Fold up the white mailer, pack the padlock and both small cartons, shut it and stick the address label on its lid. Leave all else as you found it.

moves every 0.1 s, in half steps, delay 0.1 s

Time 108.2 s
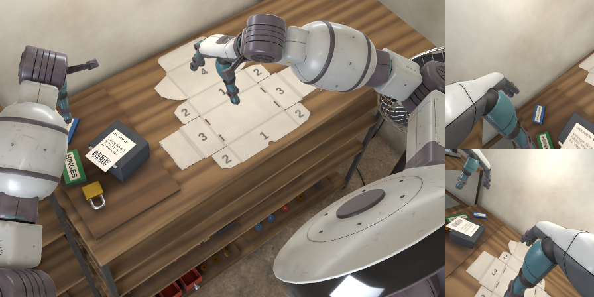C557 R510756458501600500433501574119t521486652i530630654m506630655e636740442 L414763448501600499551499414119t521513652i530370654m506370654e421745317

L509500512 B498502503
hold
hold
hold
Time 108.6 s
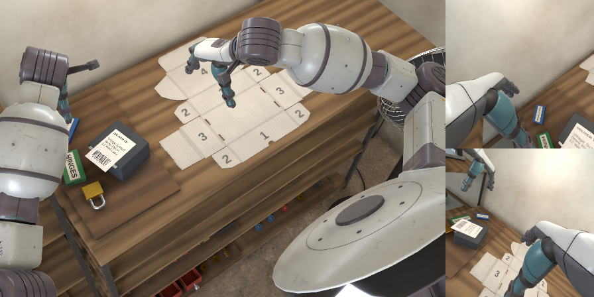C557 R507756455501600500432501573119t521486652i530630654m506630655e634740441 L414763447500600500551500414119t521513652i530370654m506370654e421744316

hold
hold
hold
E490495
E464482
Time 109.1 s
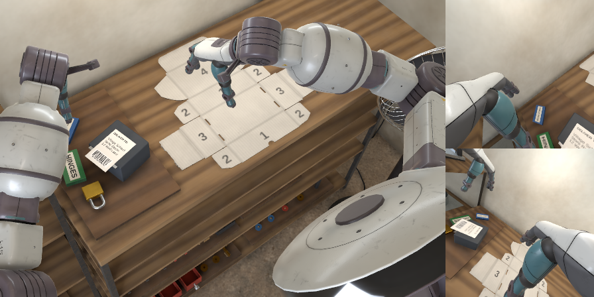C557 R507756456501600500432501573119t521486652i530630654m506630655e634740441 L414763448500600500551500414119t521513652i530370654m506370654e421744316

E431465
E403452
E394447
L500500500 E406453
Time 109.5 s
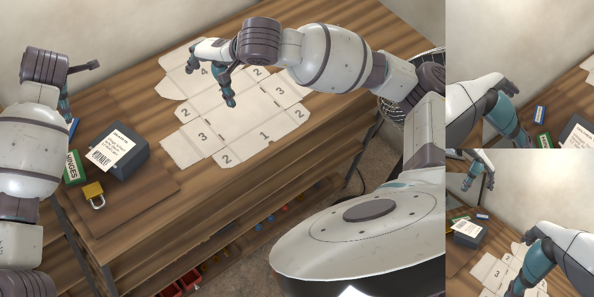C557 R507756456501600500432501573119t521486652i530630654m506630655e634740441 L414763448500600500551500414119t521513652i530370654m506370654e421744316

E438469
hold
hold
hold
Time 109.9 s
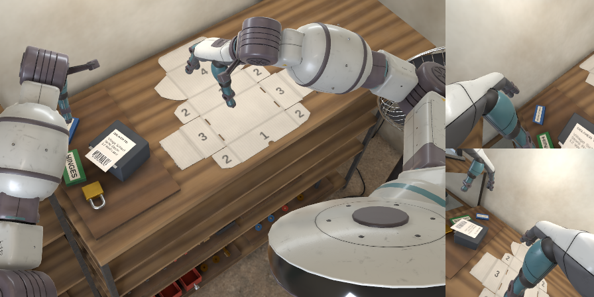C557 R507756456501600500432501573119t521486652i530630654m506630655e634740441 L414763448500600500551500414119t521513652i530370654m506370654e421744316

hold
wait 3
Lt522489503i501491497m500496500
Lt559453496i503475488m500480496
Lt572417475i505466479m500463488
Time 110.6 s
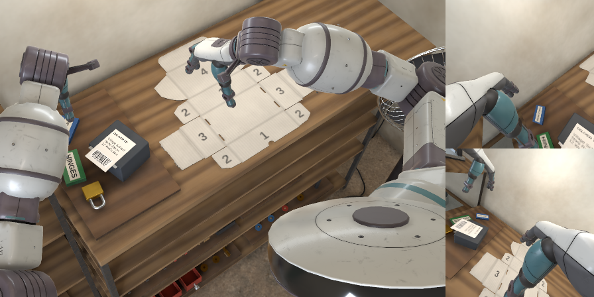C557 R507756456501600500432501573119t521486652i530630654m506630655e634740441 L414763448500600500551500414119t536507654i531365652m506367654e421744316

Lt544395450i506463470m500453477
Lt493404445i505477479m501468481
Lt472441464m501485488
Li501497496m500492492
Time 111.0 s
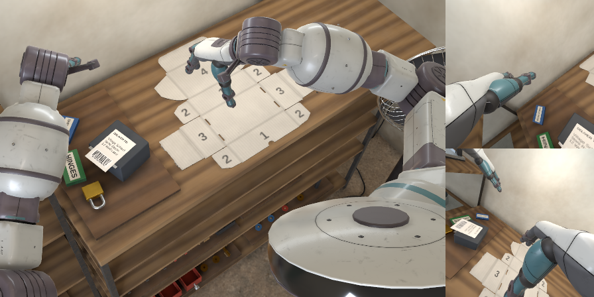C557 R507756456501600500432501573119t521486652i530630654m506630655e634740441 L414763448500600500551500414055t598398606i537326623m506319634e421744316

Lt489493497m500494494
hold
Lt498499500e513520508
Le528540516
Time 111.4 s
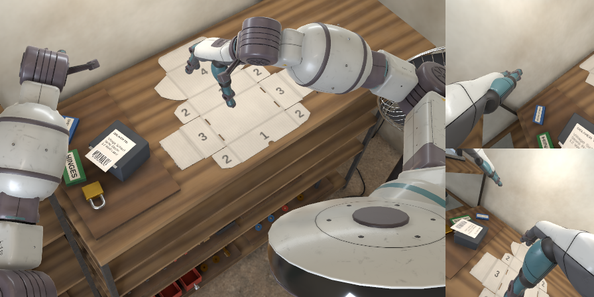C557 R507756456501600500432501573119t521486652i530630654m506630655e634740441 L414763448500600500551500414035t573372592i538323619m506311626e421744316

Le538552523
L502500502e538548523
Le538542523
hold
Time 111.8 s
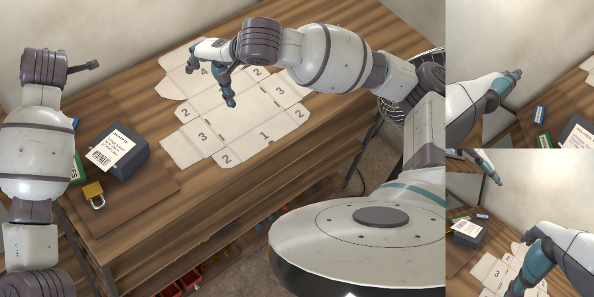C557 R507756456501600500432501573119t521486652i530630654m506630655e634740441 L414763448501600500551500414035t572372592i538323619m506310626e427753319

hold
hold
hold
L500500500
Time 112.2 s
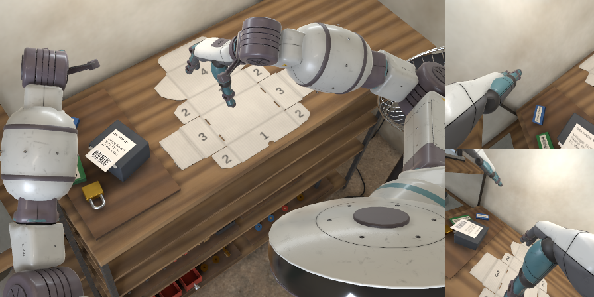C557 R507756455501600500432501573119t521486652i530630654m506630655e634740441 L414763448500600500551500414035t572372592i538323619m506310626e430756321

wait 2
R498502496498500502500
R495504491496500503500
R492504487491500505500
R490506483487500506500e506496501
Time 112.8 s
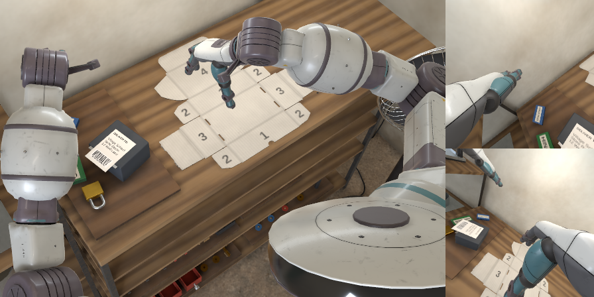C557 R507757455500600498432501573119t521486652i530630654m506630655e634740441 L414763448500600500551500414035t572372592i538323619m506310626e430756321

R487508478485500510500e510494499
R485508472480500512500e510494497
R482504468476500513500e510498497
R482504464472502515500e512496497
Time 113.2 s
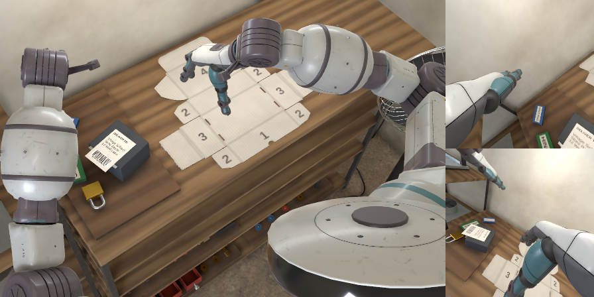C557 R504758450494599488432505573119t521486652i530630654m506630655e635739441 L414763448500600500551500414035t572372592i538323619m506310626e430756321

R481506457470504516500e515498496
R478500453466504518500e515498494
R478494451461506519500e517496494
R478492451455508521500e519496494
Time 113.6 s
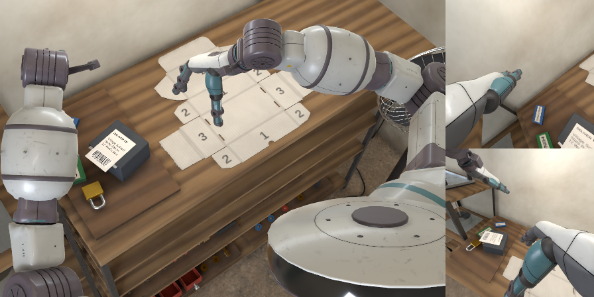C557 R499758440483593468432512573119t521486652i530630654m506630655e637739440 L414763448500600500551500414035t572372592i538323619m506310626e430756321

R478488449451510520500e521496494
R476476451447512522500e519494494
R478468453443514521500e521492492
R479464457439516521500e523494493
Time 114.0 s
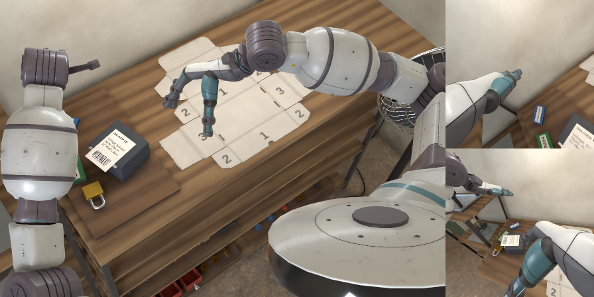C557 R494754429468575442435527571119t521486652i530630654m506630655e641738439 L414762448500600500551500414035t572372592i538323619m506310626e430756321

R480454465435520520500e523490493
R479448475429524520500e525492491
R481440488425526519500e525492491
R484438502423528519500e525492491
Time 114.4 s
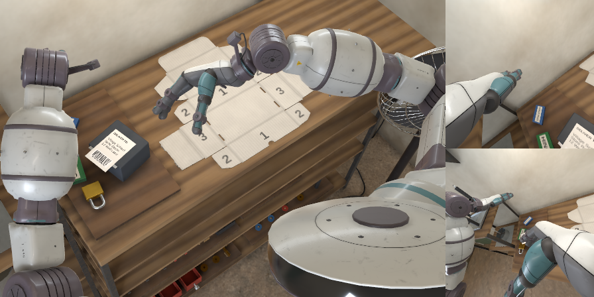C557 R489744420450538422439548563119t521486652i530630654m506630655e645736438 L414763448500600500551500414035t572372592i538323619m506310626e430756321

R486438518419530516500e525492491
R490438535415534516500e526490489
R494440552414536514500e528488489
R498452564410536511500e526490489
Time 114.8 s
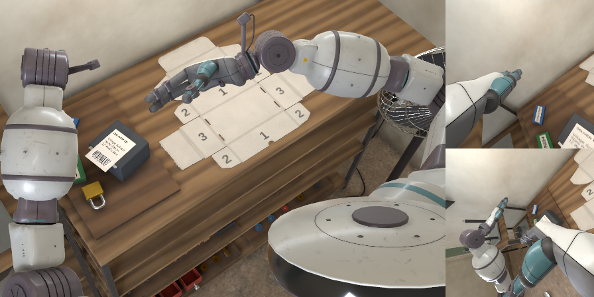C557 R484729423432488427443571541119t521486652i530630654m506630655e650734436 L414762448500600500551500414035t572372592i538323619m506310626e430756321

R503464575408538511500e526490489
R508478584406538509500e526486489
R516498587406538507500e526490487
R524512587405538506500e526490487
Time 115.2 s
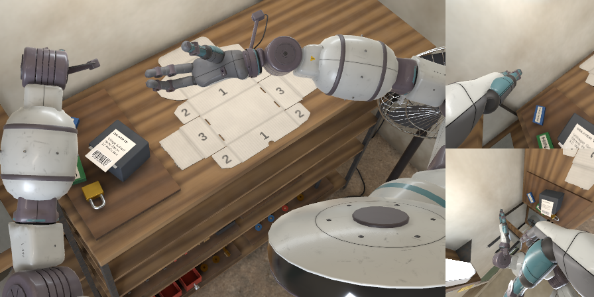C557 R484719440420448469444583505119t521486652i530630654m506630655e655732434 L414763448500600500551500414035t572372592i538323619m506310626e430756321

R528532582403540504500
R535554579403540502500
R541564576405542501500
R551578575405544501500
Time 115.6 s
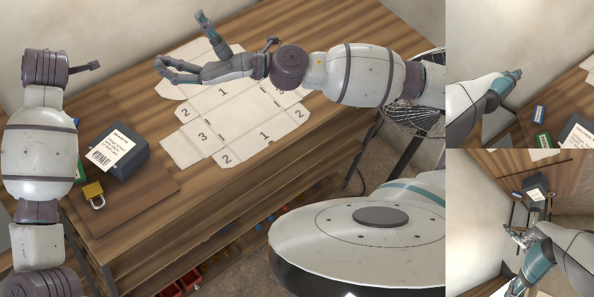C557 R489723458421443523439574471119t521486652i530630654m506630655e660730431 L414763448500600500551500414035t572372592i538323619m506310626e430756321

R561582578407546501500
R569586581411550501500
R580580588415554500500
R588576589419558502500
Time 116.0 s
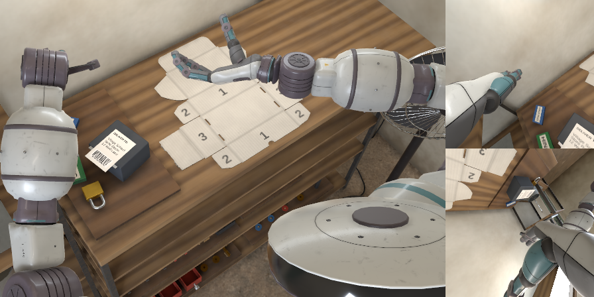C557 R502742478440482578424543452119t521486652i530630654m506630655e665726429 L414763448500600500551500414035t572372592i538323619m506310626e430756321

R596566590423562505500e513484494
R600558585427562507500e511488493
R605548577431564508500e513486494
R605540563434564510500
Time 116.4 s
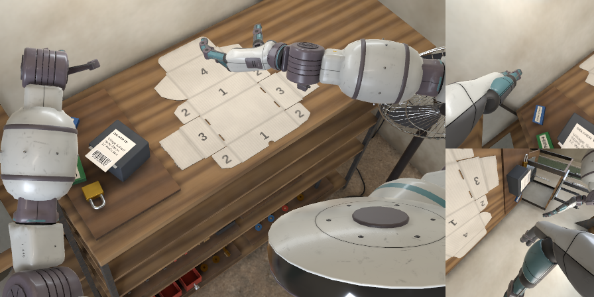C557 R520757495473524593408521467119t521486652i530630654m506630655e668722428 L414763448500600500551500414035t572372592i538323619m506310626e430756321

R601534549436562510500
R594528536440560511500
R588522521442558511500
R582516508446556510500
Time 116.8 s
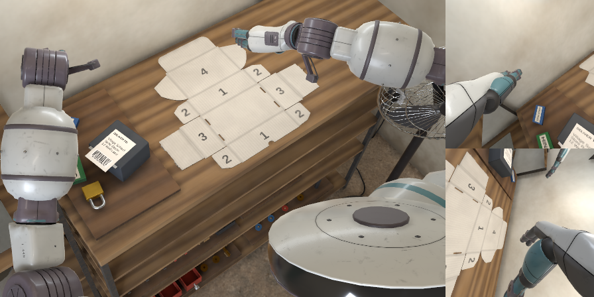C557 R543767507508564576400507504119t521486652i530630654m506630655e670718426 L414763448500600500551500414035t572372592i538323619m506310626e430756321

R575510499448554510500
R566506490451550508500e504496497
R558498485453546508500
R551496480457542507500
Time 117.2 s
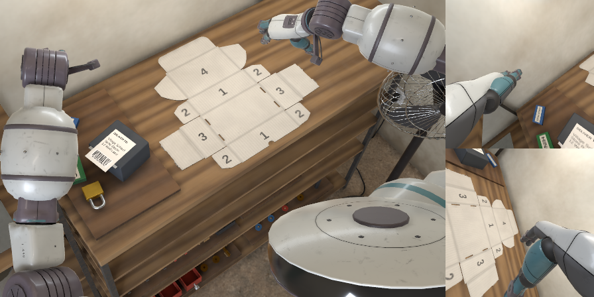C557 R561771506526590535410509543119t521486652i530630654m506630654e672715425 L414763448500600500551500414035t572372592i538323619m506310626e430756321

R545490477459540507500
R537486474461536505500
R531482476465532506500
R527482477467530504500
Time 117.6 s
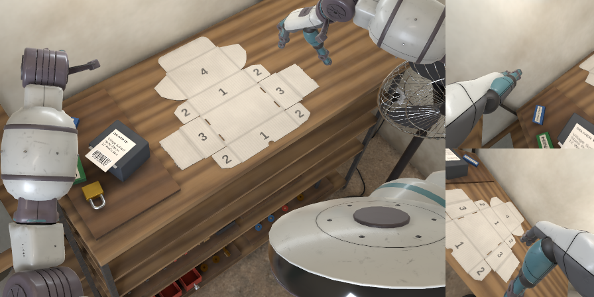C557 R571770500526597499425521562119t521486652i530630654m506630654e674712424 L414763448500600500551500414035t572372592i538323619m506310626e430756321

R523482477471526505500
R519480478473522503500
R517480480477518503500
R512482483480516502500
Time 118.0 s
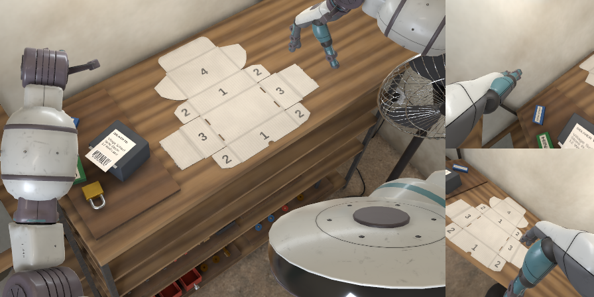C557 R576766494520595475436532570119t521486652i530630654m506630654e675710424 L414763448500600500551500414035t572372592i538323619m506310626e430756321

R512484487484514502500
R507488489486510502500
R505490491490508501500
R503494494494504499500
